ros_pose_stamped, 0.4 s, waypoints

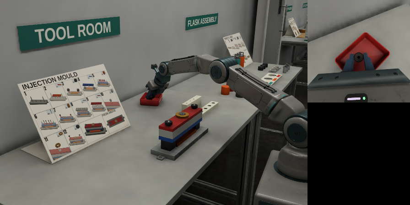R 830 -332 36, 56 -24 -79, -40 -92 -1, 27. Base. Camera 48 1138 566, 44 -84 -32, -89 -46 0
pose: {position: {x: 0.8302, y: -0.3322, z: 0.0357}, orientation: {x: 0.927, y: -0.194, z: 0.314, w: 0.063}}
gripper: {position: 0.0268}
base: {forward: 0.0000, left: 0.0000, turn_left: 0.000}

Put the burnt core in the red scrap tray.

pose: {position: {x: 0.8289, y: -0.3317, z: 0.0306}, orientation: {x: 0.927, y: -0.194, z: 0.316, w: 0.063}}
gripper: {position: 0.0209}
base: {forward: 0.0002, left: 0.0000, turn_left: 0.000}
